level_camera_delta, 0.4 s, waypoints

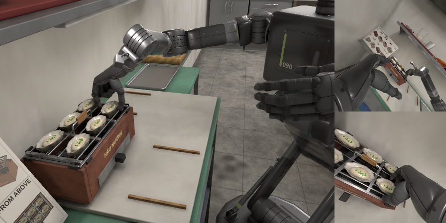R -179 389 740, 0 100 -3, -96 1 27, 36, tips 15 12 125, 14 81 125, 6 44 74, -10 40 66, -21 39 59. L 205 194 462, -58 23 78, 79 -8 61, 96, tips 15 12 123, 21 -106 124, 4 -106 125, -13 -107 122, -28 -104 102. Base. Camera 1397, -1 49 87, 100 1 0

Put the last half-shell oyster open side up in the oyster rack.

R540467531491479503503t500497500i501503500m500500500r500500500l500501499 L500500500i500500500m500500500 B500500500
